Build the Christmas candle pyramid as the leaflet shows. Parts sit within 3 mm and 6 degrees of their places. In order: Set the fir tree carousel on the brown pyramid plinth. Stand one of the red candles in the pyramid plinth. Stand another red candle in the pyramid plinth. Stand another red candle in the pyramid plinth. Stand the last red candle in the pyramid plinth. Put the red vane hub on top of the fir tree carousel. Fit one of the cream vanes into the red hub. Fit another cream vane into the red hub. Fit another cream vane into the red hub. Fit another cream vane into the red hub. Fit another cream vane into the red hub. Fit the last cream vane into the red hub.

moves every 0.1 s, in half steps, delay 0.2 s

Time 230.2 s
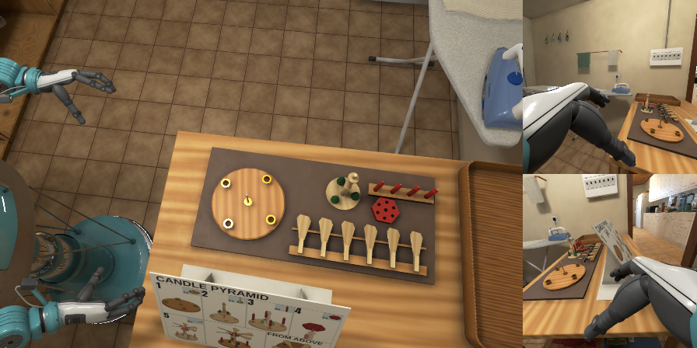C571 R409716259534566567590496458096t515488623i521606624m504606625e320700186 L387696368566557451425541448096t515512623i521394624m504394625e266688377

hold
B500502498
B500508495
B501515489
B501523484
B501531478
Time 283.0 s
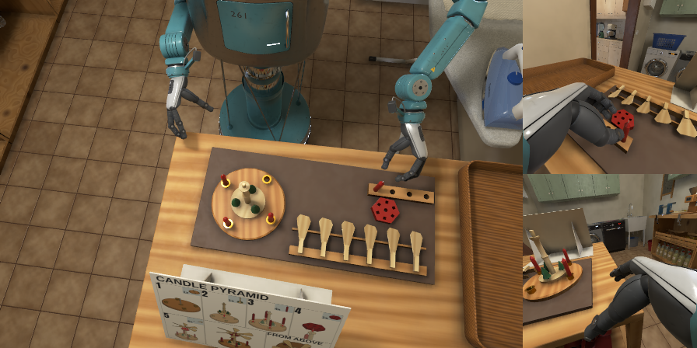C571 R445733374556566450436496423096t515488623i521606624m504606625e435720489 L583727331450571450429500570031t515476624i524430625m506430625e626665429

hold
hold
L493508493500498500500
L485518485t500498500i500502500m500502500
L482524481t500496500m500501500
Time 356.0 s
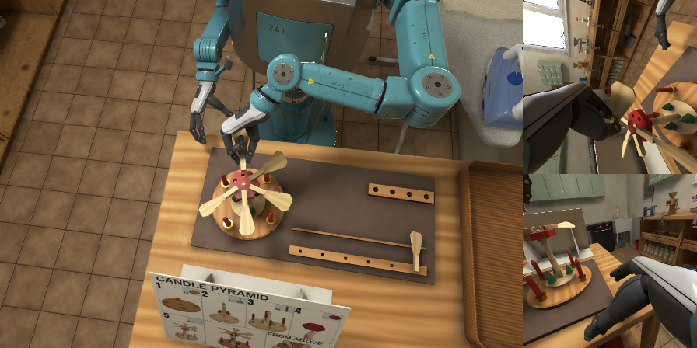C571 R462733368547566441424496435096t515488623i521606624m504606625e470719483 L484686326505578438600501509001t515465624i516443625m507455563e577651342

L500524500
hold
hold
hold
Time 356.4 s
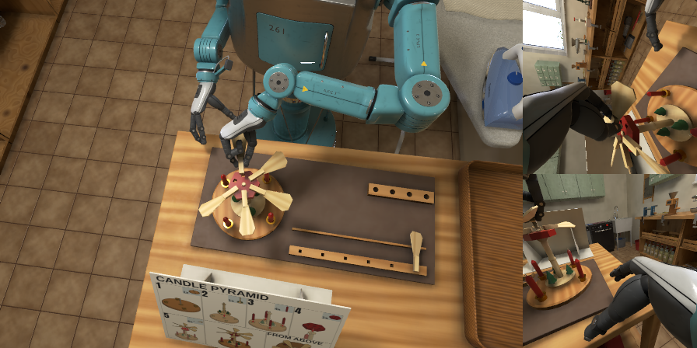C571 R462733368547566441424496435096t515488623i521606624m504606625e470719483 L482695327505578438600501509001t515465624i516443625m507455563e575656342

hold
L502506498502498502500
L504512497505498503500
L502512498
L500510500
L500512500
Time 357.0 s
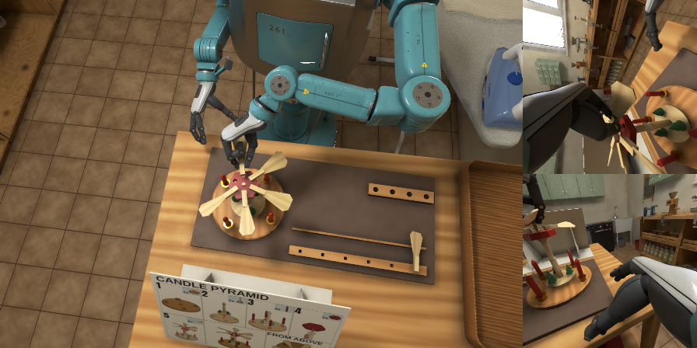C571 R462733368547566441424496435096t515488623i521606624m504606625e470719483 L483697327504579439600502510001t515465624i516443625m507455563e575658342

L500514500
L500514500
L500514500
L500510500
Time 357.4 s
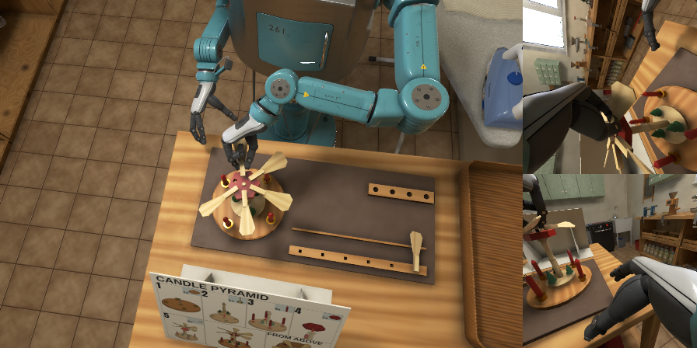C571 R462733368547566441424496435096t515488623i521606624m504606625e470719483 L483700327504579439600502510001t515465624i516443625m507455563e576659342

L500506500
hold
hold
hold
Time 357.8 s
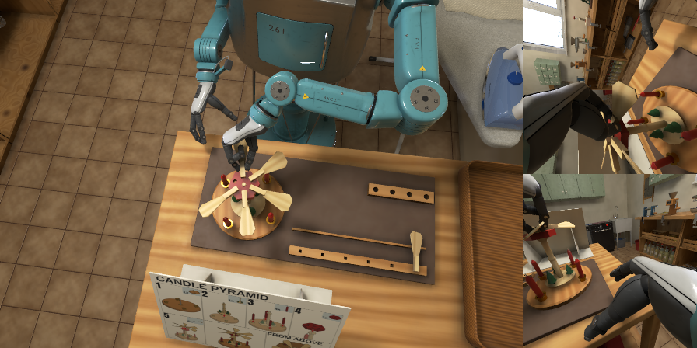C571 R462733368547566441424496435096t515488623i521606624m504606625e470719483 L483701327504579439600502510001t515465624i516443625m507455563e576661342

L508500500500520500500
L518500500500538500500e555486499
L526500497500546500500
L524500495502550500500
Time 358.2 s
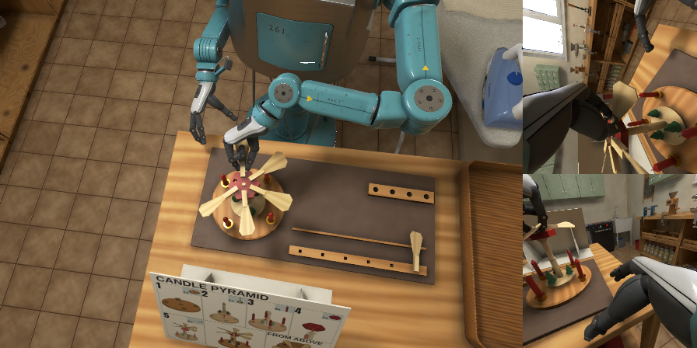C571 R462733368547566441424496435096t515488623i521606624m504606625e470719483 L484702327498579439600502500001t515465624i516443625m507455563e578661342

L521500494502550500500
L521500492500548500500
L522500489500548500500
L520500486500548500500
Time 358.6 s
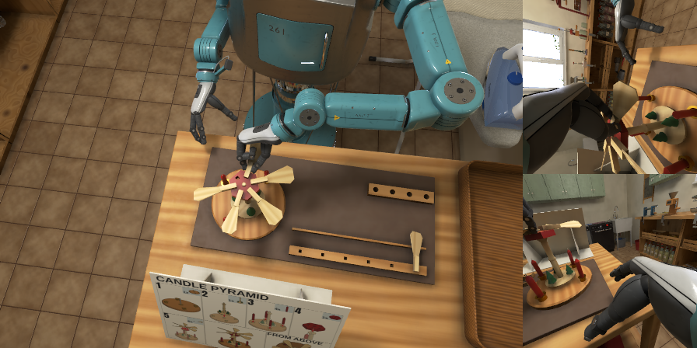C571 R462733368547566441424496435096t515488623i521606624m504606625e470720483 L487702326480580443595502468001t515465624i516443625m507455563e591656343

L517498484500548500500
L516500487500550500500t503487496
L514500487500546500500
L510500490500540500500
